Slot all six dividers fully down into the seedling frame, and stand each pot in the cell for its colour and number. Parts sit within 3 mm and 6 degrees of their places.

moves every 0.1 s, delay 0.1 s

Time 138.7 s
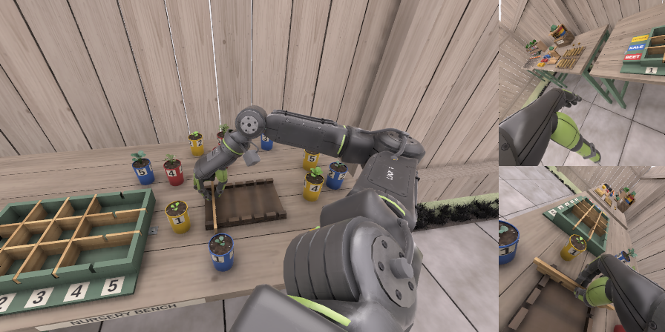C538 R476603354500600500401500483004t515538624i521557625m505558626r490540566l478539560e570562341 L364561214500600500590500456096t515512623i521394624m504394625r487393622l472396602e405540134 E441538

Rt501513496i499492497m500493497
Rt502517494m501492496
Rt502518493
Rt502519493
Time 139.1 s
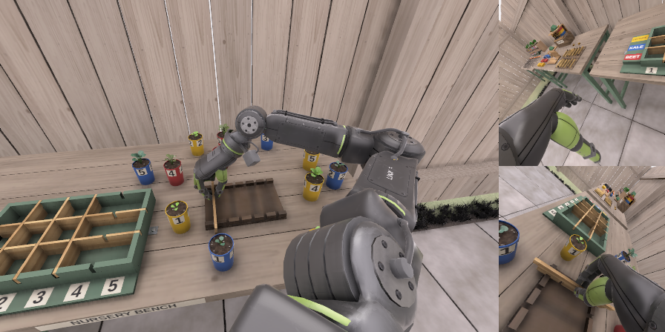C538 R476603355500600500401500483001t515539624i521555625m504556625r490540566l478539560e570562341 L364561214500600500590500456096t515512623i521394624m504394625r487393622l472396602e405540134 E441538

Rt501519492
hold
hold
R500493499
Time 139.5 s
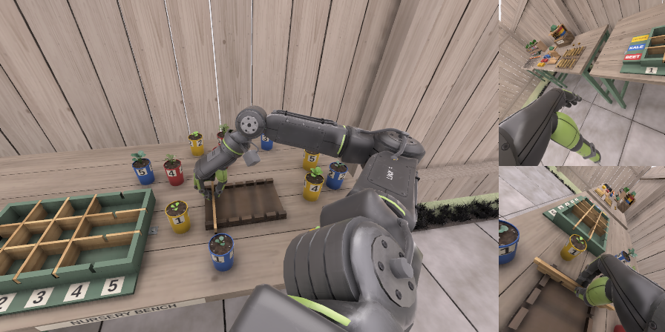C538 R476603355500600500401500483001t515540624i521556625m504556625r490540566l478539560e570562341 L364561214500600500590500456096t515512623i521394624m504394625r487393622l472396602e405540134 E441538

R500486499
R500481500
R500477500
R499468499
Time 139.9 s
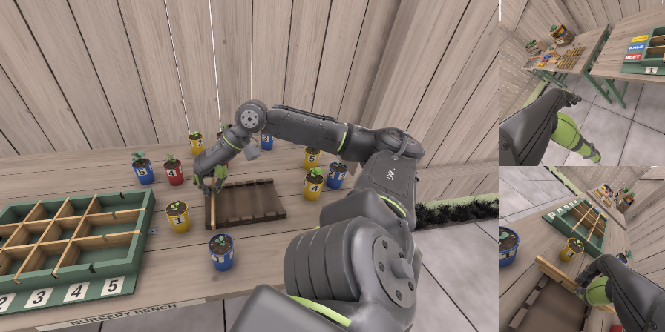C538 R476600354500600500401500483001t515541624i521556625m504556625r490540566l478539560e570562341 L364561214500600500590500456096t515512623i521394624m504394625r487393622l472396602e405540134 E441538

R495461497
R482464491500501500500
R467473485500502501500
R456485482
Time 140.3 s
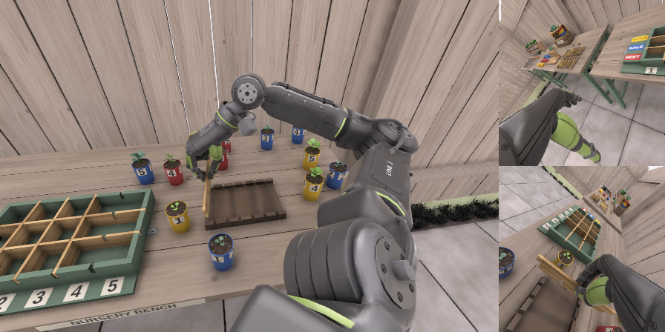C538 R472584353500600500401500484001t516541624i521557625m504556625r490540566l478539560e565557345 L364561214500600500590500456096t515512623i521394624m504394625r487393622l472396602e405540134 E441538

R452494480499502501500
R451499480499502502500e462471513
R452500480500502502500e461470510
R452499480501502502500e458470507
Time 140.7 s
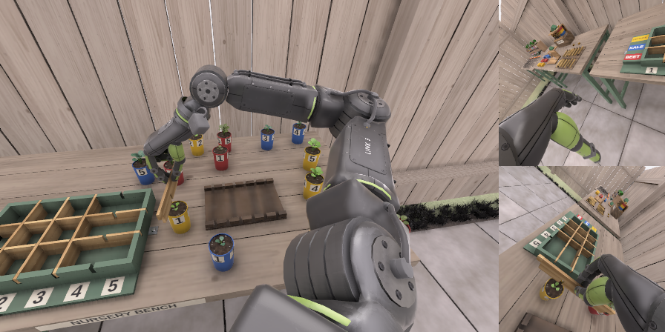C538 R452580345499600499401499487001t516541624i521557625m504556625r490540566l478539560e550544351 L364561214500600500590500456096t515512623i521394624m504394625r487393622l472396602e406540134 E441538

R452500480500503502500
R452501480500503502500
R454502481500502502500
R463510484
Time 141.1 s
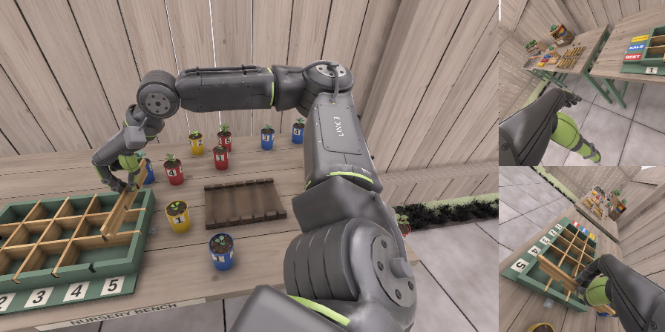C538 R434580338497600500401497490001t516541624i521557625m504556625r490540566l478539560e531532354 L364560214500600500590500456096t515512623i521394624m504394625r487393622l472396602e406540134 E441538

R474517489500501502500
R487518495
R496515499
R501509500
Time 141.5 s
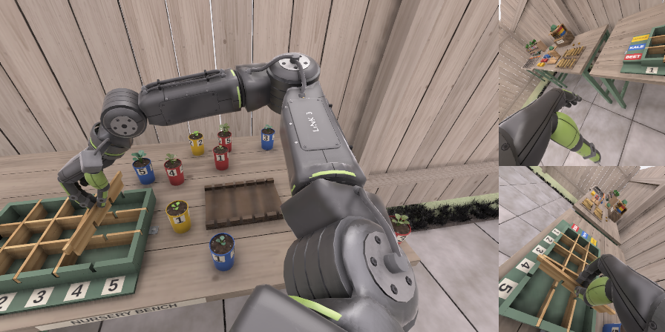C538 R419586331496600500400496491001t516541624i521557625m504556625r490540566l478539560e518530353 L364561214500600500590500456096t515512623i521394624m504394625r487393622l472396602e406540134 E441538

Re499497499
hold
hold
hold
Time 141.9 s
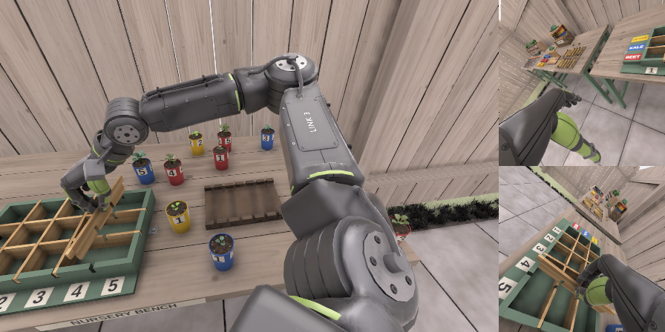C538 R419589331495600500400495492001t516541624i521557625m504556625r490540566l478539560e517530353 L364560214500600500590500456096t515512623i521394624m504394625r487393622l472396602e406540134 E441538

hold
hold
R502498500
hold
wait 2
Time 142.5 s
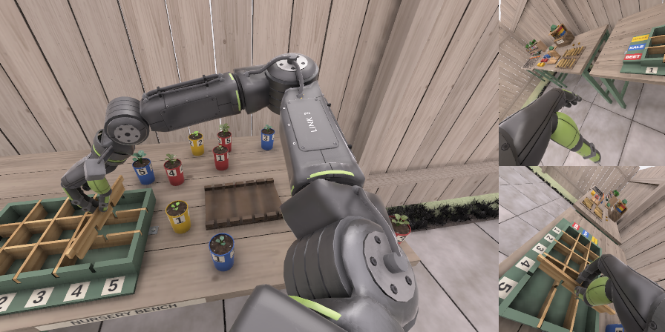C538 R419589331495600500400495491001t516541624i521557625m504556625r490540566l478539560e518530353 L364561214500600500590500456096t515512623i521394624m504394625r487393622l472396602e406540134 E441538

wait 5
R501499500500498500500
R502500500500496500500
R502500501499495500500
R502499501499495500500
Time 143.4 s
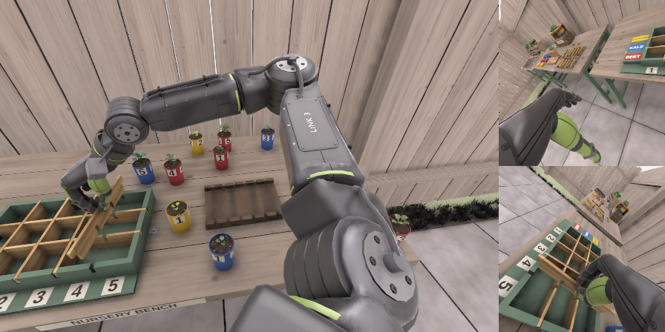C538 R419589331495600500401495489001t516541624i521557625m504556625r490540566l478539560e518531354 L364561214500600500590500456096t515512623i521394624m504394625r487393622l472396602e406540134 E441538

R501499501499495500500
R501499500499494500500
R502500500499494500500
R502501500499495500500
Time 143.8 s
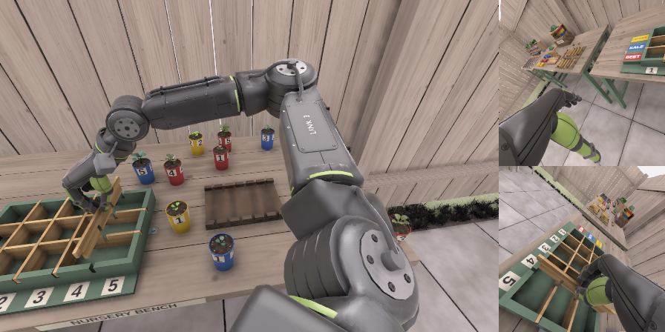C538 R419589332496600498402495480001t516541624i521557625m504556625r490540566l478539560e518533354 L364561214500600500590500456096t515512623i521394624m504394625r487393622l472396602e406540134 E441538

R502504500
R501506500500499500500
R501506500
R500505500
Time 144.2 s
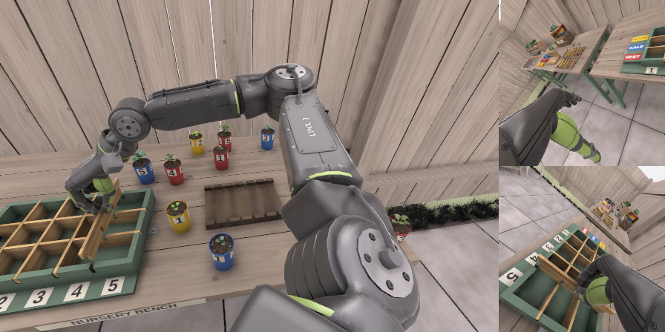C538 R419591332496600496403495476001t516541624i521557625m504556625r490540566l478539560e518535355 L364561214500600500590500456096t515512623i521394624m504394625r487393622l472396602e406540134 E441538

hold
R499500500
R500499500
R502499500
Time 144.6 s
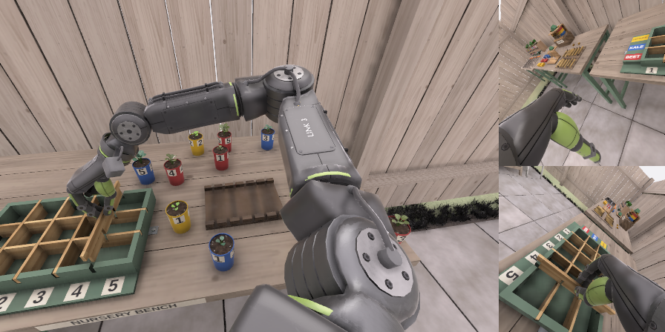C538 R419593332496600497403495476001t516541624i521557625m504556625r490540566l478539560e517535355 L364561214500600500590500456096t515512623i521394624m504394625r487393622l472396602e406540134 E441538

R504499500
R504499500
R502500500
R500500500
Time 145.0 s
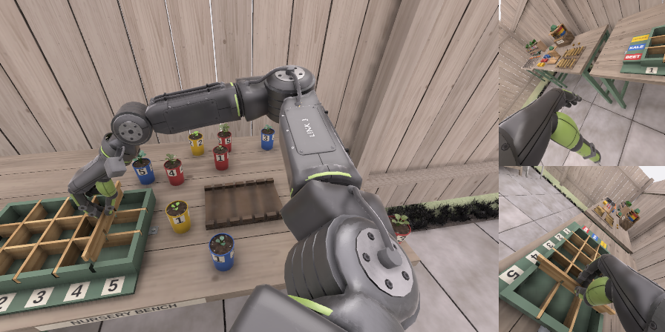C538 R420593332496600497403495476001t516541624i521557625m504556625r490540566l478539560e518536355 L364561214500600500590500456096t515512623i521394624m504394625r487393622l472396602e406540134 E441538

R499500499
R500501499
hold
hold
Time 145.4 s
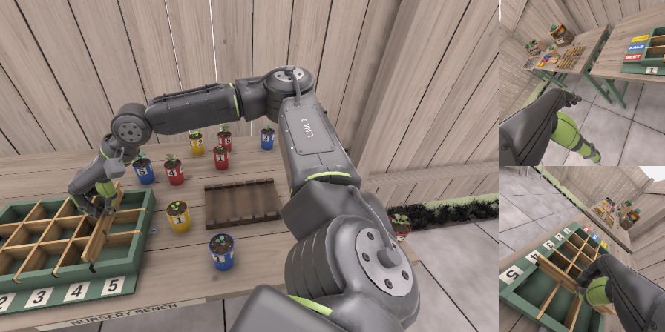C538 R419594332496600497403495476001t516541624i521557625m504556625r490540566l478539560e518536355 L364561214500600500590500456096t515512623i521394624m504394625r487393622l472396602e406540134 E441538

hold
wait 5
R501500500
R500502500
R500505500
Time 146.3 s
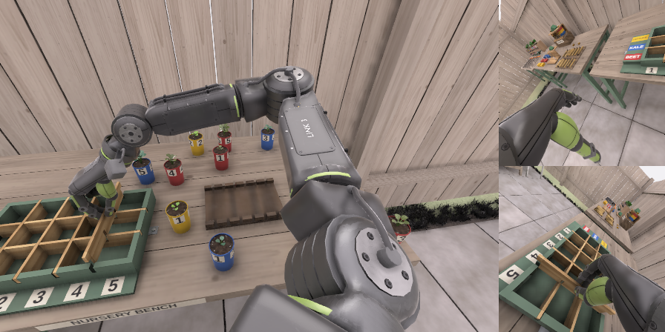C538 R420594332496600497403495476001t516541624i521557625m504556625r490540566l478539560e518536355 L364561214500600500590500456096t515512623i521394624m504394625r487393622l472396602e406540134 E441538

R501507500
R501507500
R501505499
R500502498
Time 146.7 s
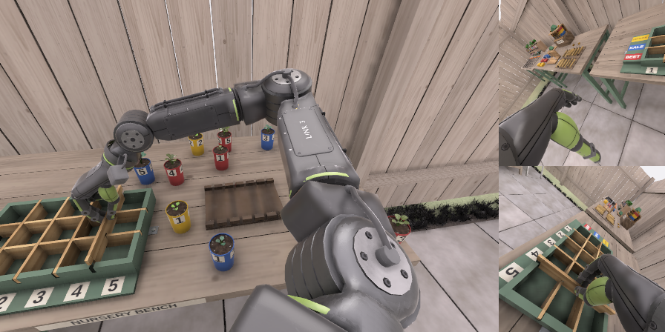C538 R419597332496600497403495476001t516541624i521557625m504556625r490540566l478539560e517537355 L364561214500600500590500456096t515512623i521394624m504394625r487393622l472396602e406540134 E441538

R500500498
R501500499
R502500501
R503500502
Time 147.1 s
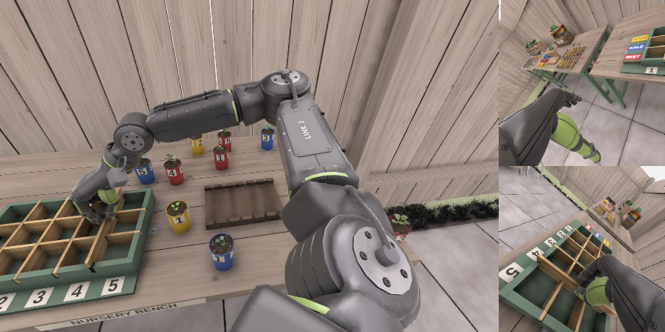C538 R419598332496600497403495476001t516541624i521557625m504556625r490540566l478539560e517537355 L364561214500600500590500456096t515512623i521394624m504394625r487393622l472396602e406540134 E441538

R503499502
hold
R500499499
R500500499e497496499
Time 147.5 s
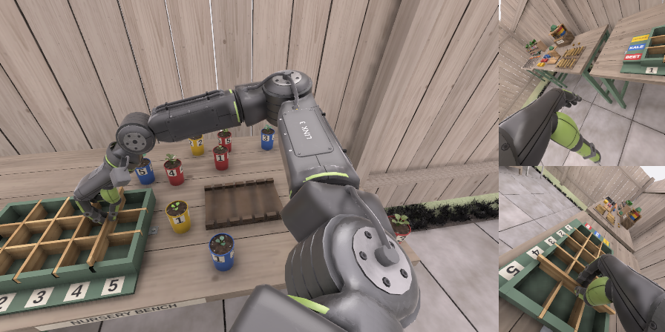C538 R420598332496600497403495476001t516541624i521557625m504556625r490540566l478539560e518538355 L364561214500600500590500456096t515512623i521394624m504394625r487393622l472396602e406540134 E441538

R500501499
R499500499
R499500499
R500499500
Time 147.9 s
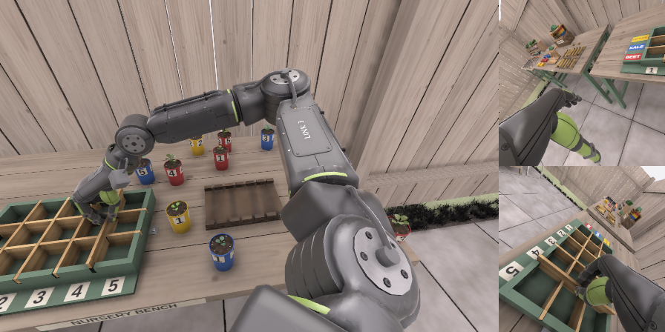C538 R419599332496600497403495476001t516541624i521557625m504556625r490540566l478539560e517537355 L364561214500600500590500456096t515512623i521394624m504394625r487393622l472396602e406540134 E441538

R502499500
R503500500
R504500500
hold
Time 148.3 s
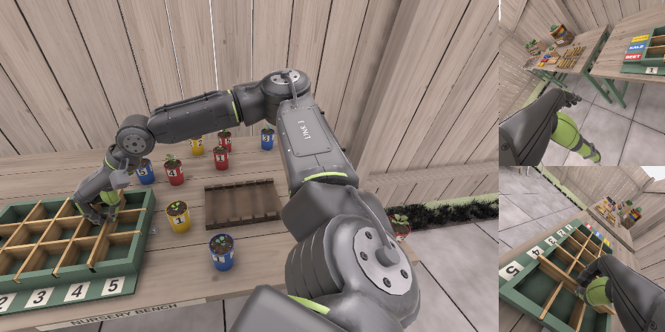C538 R419599332496600497403495476001t516541624i521557625m504556625r490540566l478539560e517537355 L364561214500600500590500456096t515512623i521394624m504394625r487393622l472396602e406540134 E441538

R501499500
R500501500
R500502500
hold
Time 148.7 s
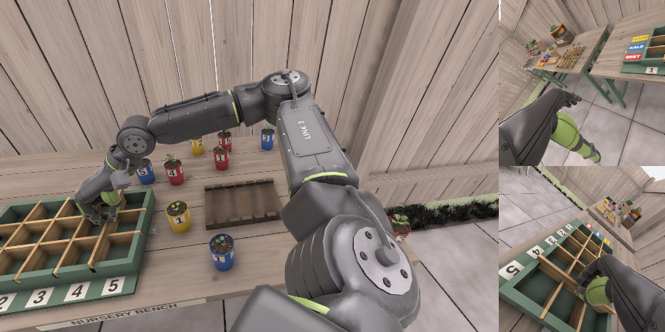C538 R420600332496600497403495476001t516541624i521557625m504556625r490540566l478539560e517537355 L364561214500600500590500456096t515512623i521394624m504394625r487393622l472396602e406540134 E441538

hold
hold
R501501500
R501504500
R501505500
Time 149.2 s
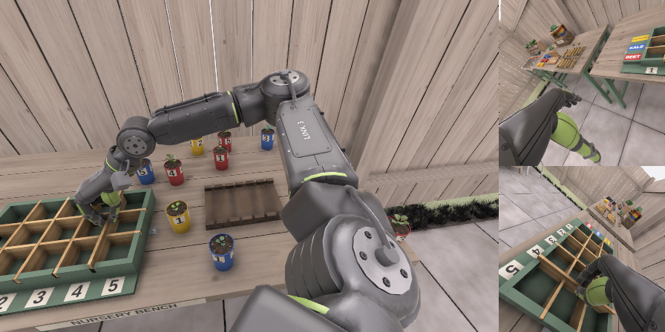C538 R419600332496600497403495476001t516541624i521557625m504556625r490540566l478539560e517538355 L364561214500600500590500456096t515512623i521394624m504394625r487393622l472396602e406540134 E441538

R501504500
R502504500
R502503500
R501502500
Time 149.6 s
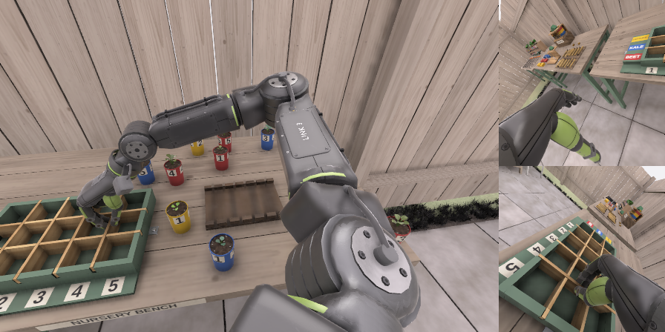C538 R419603332496600497403495476001t516541624i521557625m504556625r490540566l478539560e516539355 L364561214500600500590500456096t515512623i521394624m504394625r487393622l472396602e406540134 E441538

hold
hold
Rt499502500i500493498m500497499
Rt500501500i500498500m500499500
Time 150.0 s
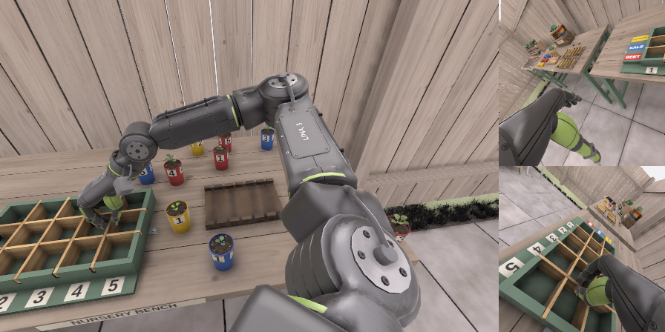C538 R419603332496600497403495476000t516541624i521557625m504556625r490540566l478539560e516539355 L364561214500600500590500456096t515512623i521394624m504394625r487393622l472396602e406540134 E441538

Rt500499500i500501500m500501500
Rt500498499i499504500m500503500
Rt500496500i499505500m500505500
Rt500493500i501506500m501506500
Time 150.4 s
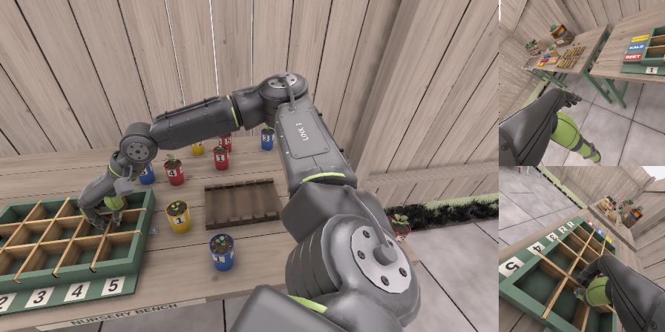C538 R420604332496600497403495476005t516539624i521559626m504558625r490540566l478539560e516539355 L364561214500600500590500456096t515512623i521394624m504394625r487393622l472396602e406540134 E441538

Ri503502500m501503500
Rm501501500
Rm501500500
hold
